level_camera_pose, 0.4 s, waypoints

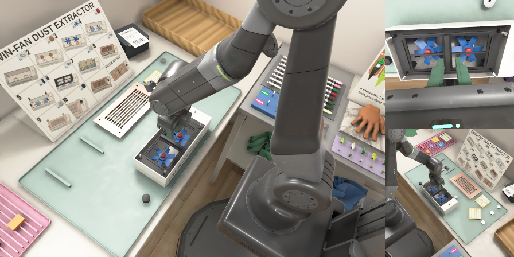R 22 674 454, 0 100 0, 49 -1 87, 20. Base. Camera 790, 10 82 57, 99 -12 0
R505669363500600500549499587020 B500500500

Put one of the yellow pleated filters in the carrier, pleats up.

R508665381500600500533500594092
